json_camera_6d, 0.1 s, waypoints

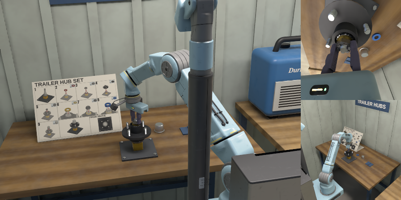R -72 85 1433, 4 92 39, -69 -25 68, 27. Base. Camera 791, -4 -92 -39
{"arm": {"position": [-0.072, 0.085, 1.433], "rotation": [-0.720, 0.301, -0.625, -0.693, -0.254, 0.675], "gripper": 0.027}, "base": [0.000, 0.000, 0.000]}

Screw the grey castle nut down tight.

{"arm": {"position": [-0.069, 0.084, 1.435], "rotation": [-0.953, 0.163, -0.256, -0.299, -0.357, 0.885], "gripper": 0.000}, "base": [0.000, 0.000, 0.000]}
